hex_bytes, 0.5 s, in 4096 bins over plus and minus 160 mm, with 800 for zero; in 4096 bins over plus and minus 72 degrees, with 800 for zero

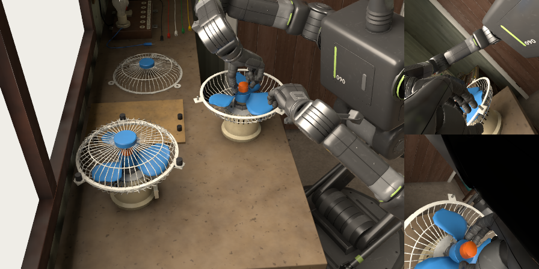R 104 717 1067, 0 100 0, 81 0 59, 35, tips 15 21 124, 24 72 126, 6 72 126, -10 40 66, -21 39 59. L 204 711 936, -17 86 48, 8 50 -86, 25, tips 15 -27 125, 21 -67 125, 5 -66 126, -12 -68 121, -27 -69 109. Base. Camera 1698, -1 64 77, 100 1 0

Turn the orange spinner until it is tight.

80C80680B8027F6926EF080C8C87DE7F87867EB8017907DF8047FC7DF8068017E78048037FD800800800BDB800800800800800800800800800800800800800800800800800800
